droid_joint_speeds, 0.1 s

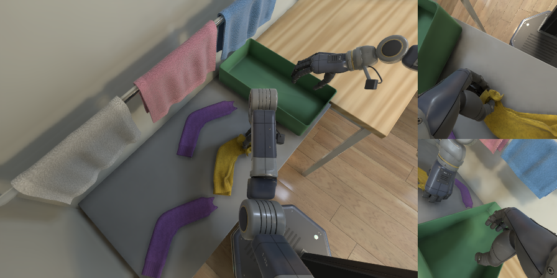R joints 107 83 -105 102 122 -37 -55, 408 -395 134, 23 12 -97, 85 45 26, 64, tips 15 7 124, 21 86 125, 4 86 125, -13 87 122, -27 89 109. L joints -39 52 -16 47 16 -100 -62, 428 -126 26, 19 55 -82, 35 74 58, 16, tips 16 -35 122, 21 -64 124, 4 -67 124, -12 -65 122, -28 -67 110. Torso joints 559. Camera 315 171 775, 28 -28 -92, -74 -67 -3

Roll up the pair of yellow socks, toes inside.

[0.00, 0.00, 0.00, 0.00, 0.00, 0.00, 0.00, 0.33, 0.000, 0.000, 0.000, 0.000, 0.000, 0.000, 0.000, 0.000, 0.000, 0.000, 0.000, 0.000, 0.000, 0.000, 0.000, -0.03, 0.05, -0.02, -0.11, -0.02, 0.00, 0.01, 0.89, 0.000, 0.000, 0.000, 0.000, 0.000, 0.000, 0.000, 0.000, 0.000, 0.000, 0.000, 0.000, 0.000, 0.000, 0.000, 0.000]
